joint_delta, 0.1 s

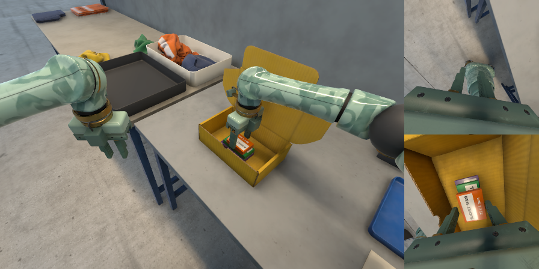R joints 86 22 -89 73 113 -102 43, 562 -127 63, 0 1 -100, 64 -77 -1, 61. L joints 84 49 -76 112 125 -120 103, 446 220 139, 0 0 -100, 0 -100 0, 28. Torso joints 337. Base. Head 0 46. Camera 148 0 515, 70 0 -72, 0 -100 0

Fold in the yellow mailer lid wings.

R561515495563571444572500 B500500500
